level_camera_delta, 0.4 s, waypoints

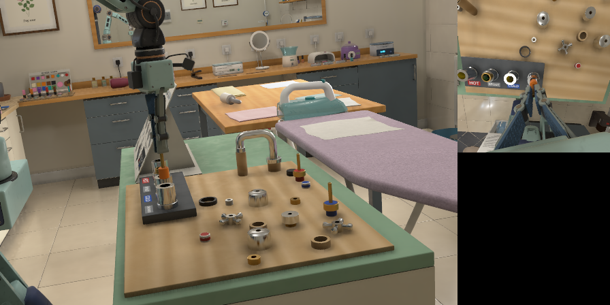R -178 258 1174, -2 100 -1, 50 0 -87, 7. Base. Camera 436, -2 24 97, 99 10 0

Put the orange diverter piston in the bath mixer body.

R499520501500500500493 B500500500
